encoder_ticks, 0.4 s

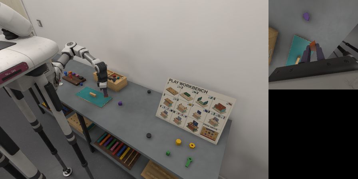R joints -16 102 87 135 79 83 -54, 447 -267 954, -1 0 -100, -90 -44 1, 19. Torso joints 656. Base. Camera -287 -790 1651, 74 29 -61, 35 -94 -3
1861,3212,3043,3584,2950,2989,1433,19,656,0,0,2048

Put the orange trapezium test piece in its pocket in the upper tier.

1729,3185,3044,3497,2964,3027,1833,10,656,0,0,2048
